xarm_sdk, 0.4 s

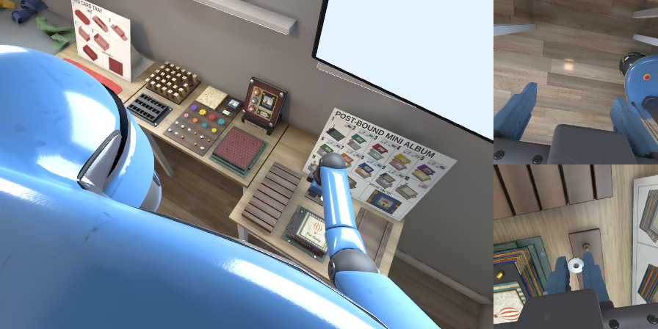R 518 1 71, 1 0 -100, 100 2 1, 20. L 258 698 200, 0 0 -100, 0 -100 0, 94. Base. Camera 86 35 938, 40 25 -88, 54 -84 0
right.set_servo_cartesian([518.1, 1.4, 71.1, 179.6, -0.2, 90.9])
right.set_gripper_position(179)
left.set_servo_cartesian([258.3, 697.9, 199.8, 180.0, 0.1, 0.0])
left.set_gripper_position(850)
base.move(0.0, 0.0, 0.0)

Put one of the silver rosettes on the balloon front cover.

right.set_servo_cartesian([436.4, 10.0, 94.6, 179.9, -0.2, 90.9])
right.set_gripper_position(0)
left.set_servo_cartesian([257.8, 697.9, 200.1, 180.0, 0.0, 0.0])
